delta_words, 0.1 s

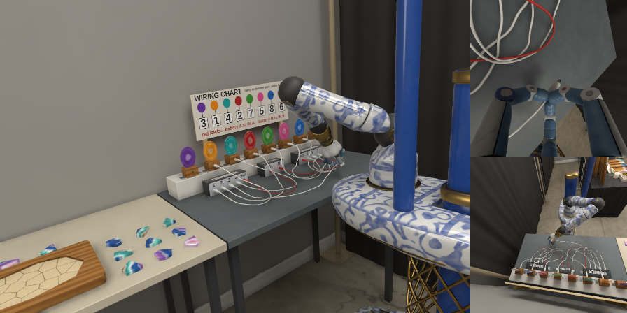R 428 475 1407, 45 83 33, 85 -27 -45, 1, tips 0 -9 132, 6 4 130, -8 7 133. Base. Camera 1347, -3 26 96, 99 11 0

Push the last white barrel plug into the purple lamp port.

R left 30 up 35 near 7 tipaway 1 ccw 5 close 1t500509493i492495493m512490489 B500500500
